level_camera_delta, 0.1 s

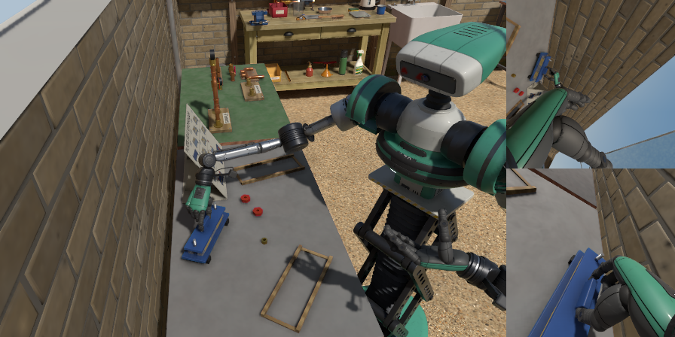R -191 939 991, 0 100 1, -28 1 -96, 30, tips 17 17 124, 16 79 125, 6 45 63, -10 43 55, -22 42 51. L 336 580 595, -45 -77 46, 84 -54 -8, 96, tips 15 12 123, 21 -106 124, 4 -106 125, -13 -107 122, -28 -104 102. Base. Camera 1028, -1 58 81, 100 2 0

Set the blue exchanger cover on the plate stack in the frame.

R500496500500501500485t505545483i505453481m500500500r500500500l500500500 L501500500500500500500 B500500500
